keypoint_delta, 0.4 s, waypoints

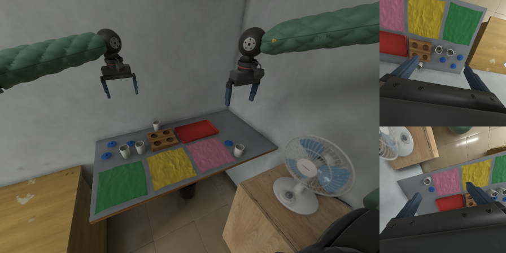R 206 274 568, 0 100 0, -92 0 -38, 110. L -309 283 657, 0 100 0, -92 0 -38, 110. Base. Camera 743, 0 58 81, 100 0 0

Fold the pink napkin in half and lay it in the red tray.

R500500501500500500500501500 L500500501500501500500500500 B555513459
